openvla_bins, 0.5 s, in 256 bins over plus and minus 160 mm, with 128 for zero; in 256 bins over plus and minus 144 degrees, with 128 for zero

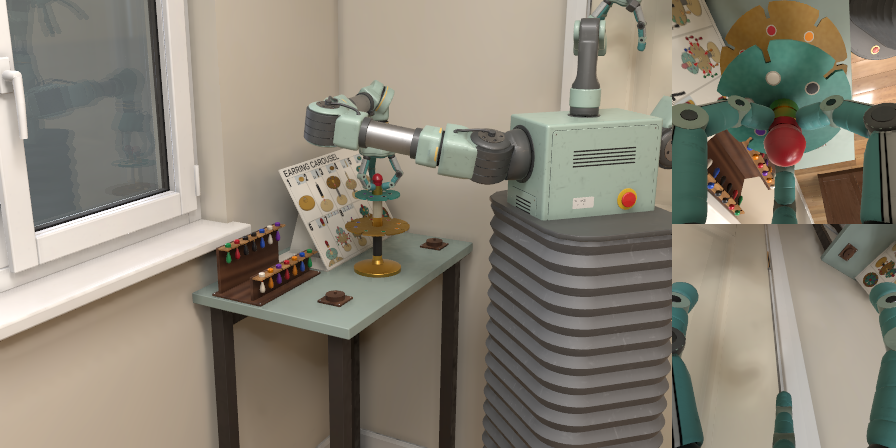R 649 -452 1926, -9 76 64, -84 -40 36, 142, tips 0 -82 147, 71 41 147, -71 41 147. L 108 -92 2119, 1 96 28, 96 7 -28, 21, tips 0 19 131, 15 -9 132, -16 -8 131. Base. Camera 729, -2 -96 -28

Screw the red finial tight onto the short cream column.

128 128 128 128 128 128 255 128 128 128 128 128 128 128 128 128 128 128 128 128 152 135 10 128 128 128 128 128 128 129 127 128 128 128 128
